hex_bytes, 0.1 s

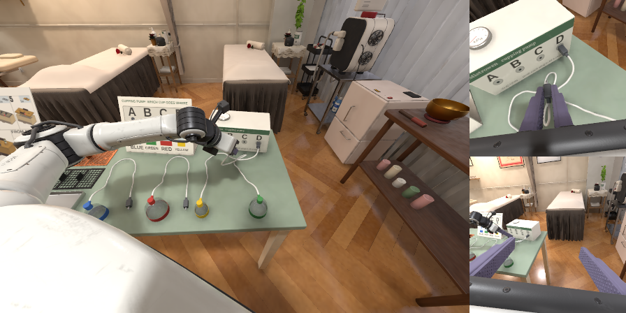R 456 129 2, -29 28 92, 95 23 23, 128. L -10 400 438, 34 79 52, 84 0 -54, 15. Base. Head 26 45. Camera 1284, 0 70 71, 100 0 0

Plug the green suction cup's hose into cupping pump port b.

80080080080080080000082478F8898DA8026DDFFF800800800800800
